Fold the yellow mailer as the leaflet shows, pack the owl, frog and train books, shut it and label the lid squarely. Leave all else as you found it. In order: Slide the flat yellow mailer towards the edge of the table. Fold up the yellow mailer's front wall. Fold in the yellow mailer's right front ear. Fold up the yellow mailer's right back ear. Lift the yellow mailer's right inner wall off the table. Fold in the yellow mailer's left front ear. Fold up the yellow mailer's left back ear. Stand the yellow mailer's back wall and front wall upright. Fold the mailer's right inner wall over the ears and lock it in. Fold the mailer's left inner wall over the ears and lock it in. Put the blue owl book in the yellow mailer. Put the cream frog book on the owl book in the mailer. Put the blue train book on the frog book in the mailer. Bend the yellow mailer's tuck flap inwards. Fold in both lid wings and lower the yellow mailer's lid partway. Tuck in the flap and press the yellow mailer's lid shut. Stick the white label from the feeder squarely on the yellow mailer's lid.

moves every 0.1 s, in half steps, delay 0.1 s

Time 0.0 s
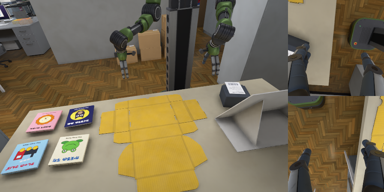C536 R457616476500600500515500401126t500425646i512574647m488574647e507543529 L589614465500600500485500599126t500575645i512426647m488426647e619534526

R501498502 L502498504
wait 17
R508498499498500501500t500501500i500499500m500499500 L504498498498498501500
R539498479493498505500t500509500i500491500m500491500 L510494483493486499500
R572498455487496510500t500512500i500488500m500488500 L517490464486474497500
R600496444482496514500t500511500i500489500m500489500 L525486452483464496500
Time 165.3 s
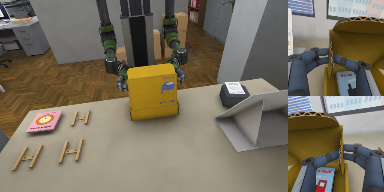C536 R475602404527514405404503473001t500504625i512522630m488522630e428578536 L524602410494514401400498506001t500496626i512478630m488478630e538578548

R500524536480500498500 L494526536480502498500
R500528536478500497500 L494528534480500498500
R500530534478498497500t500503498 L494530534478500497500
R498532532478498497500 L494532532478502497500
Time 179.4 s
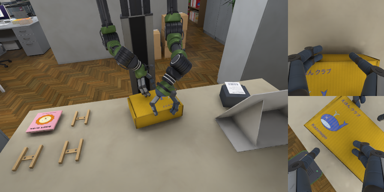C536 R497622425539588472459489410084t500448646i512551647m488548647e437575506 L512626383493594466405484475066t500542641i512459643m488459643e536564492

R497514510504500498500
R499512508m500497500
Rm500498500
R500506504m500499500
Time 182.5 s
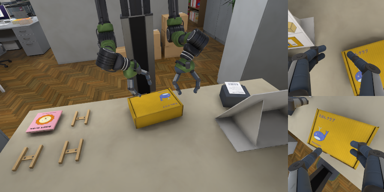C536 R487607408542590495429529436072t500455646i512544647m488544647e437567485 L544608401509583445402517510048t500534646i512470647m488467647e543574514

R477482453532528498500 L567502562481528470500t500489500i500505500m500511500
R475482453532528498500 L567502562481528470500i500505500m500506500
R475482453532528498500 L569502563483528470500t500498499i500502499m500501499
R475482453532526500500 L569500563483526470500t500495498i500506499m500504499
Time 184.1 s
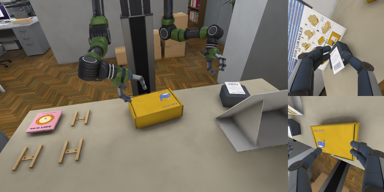C536 R481602393545588514416547473072t500455646i512544647m488544647e434555466 L595608444503541409463585537027t500522646i512479647m488478647e535579545

L571502561483528470500
L572500559483528470500
L572500559481528470500
L569504550481528470500
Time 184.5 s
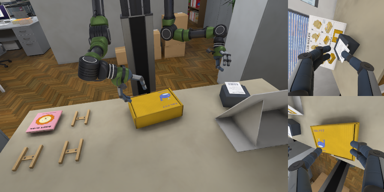C536 R481602393545588514416547473072t500455646i512544647m488544647e434555466 L608608455493531405486594532027t500522646i512479647m488478647e538579542

L562510536483526472500
L539524491488520478500
L516534450493510487500
L498530445
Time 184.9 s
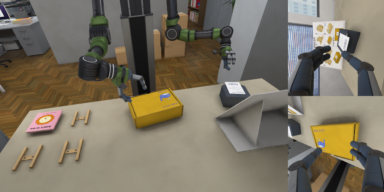C536 R481602393545588514416547473072t500455646i512544647m488544647e434555466 L616612455484524404503597524027t500522646i512479647m488478647e546578539

hold
L497502494500500500500
hold
hold
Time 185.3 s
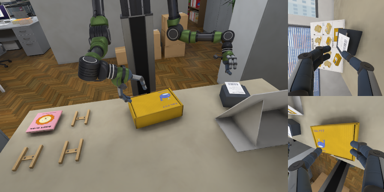C536 R481602393545588514416547473072t500455646i512544647m488544647e434555466 L616614451483524404504597524027t500522646i512479647m488478647e547578538

hold
hold
L499524494488500501500
L500550486477500503500
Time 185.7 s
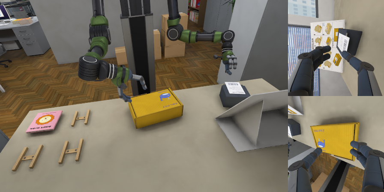C536 R481602393545588514416547473072t500455646i512544647m488544647e434555466 L616615451483522404504597522027t500522646i512479647m488478647e547578538

L501566478471500505500
L499564474471500505500
L498546470480500502500
L492526465490498501500
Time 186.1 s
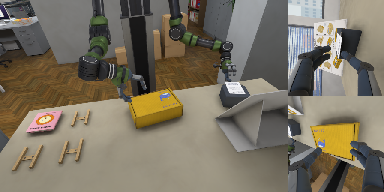C536 R481602393545588514416547473072t500455646i512544647m488544647e434555466 L616625446482507402501600506027t500522646i512479647m488478647e551578536

L493508461496498500500
L490502463
L493498475
hold
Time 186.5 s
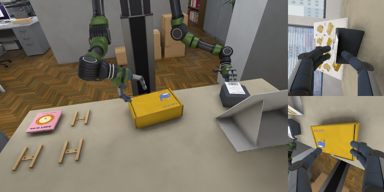C536 R481602393545588514416547473072t500455646i512544647m488544647e434555466 L615627439483503401501600503027t500522646i512479647m488478647e554577533

hold
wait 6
Lt500494500i500505500m500505500
hold
Lt500494500i500505500m500505500
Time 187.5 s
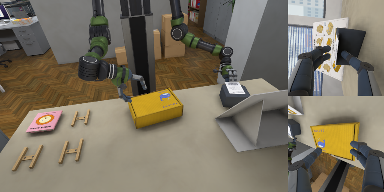C536 R481602393545588514416547473072t500455646i512544647m488544647e434555466 L615627439483504401501600503022t500520646i512481647m488480647e554577533

Lt500494500i500505500m500506500
Lt500494500i500505500m500505500
Lt500494500i500505500m500506500
Lt500494500i500505500m500506500
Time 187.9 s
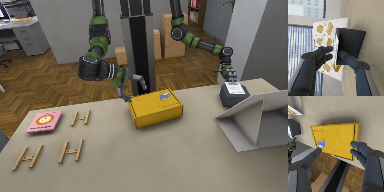C536 R481602393545588514416547473072t500455646i512544647m488544647e434555466 L615627439483504401501600503009t500513646i512486647m488486647e554577533

Lt500494500i500505500m500506500
Lt500495500i500505500m500506500
Li500505500m500505500
Lt500497499i500502499m500503499
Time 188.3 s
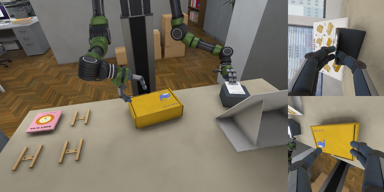C536 R481602393545588514416547473072t500455646i512544647m488544647e434555466 L615627439483504401501600503000t500507646i512491647m488492648e554577533

Lt500492496i500505498m500506497
Lt500487493i500508496m500509495
Lt500486493i500509496m500510495
Lt500486493i500510495m500511495
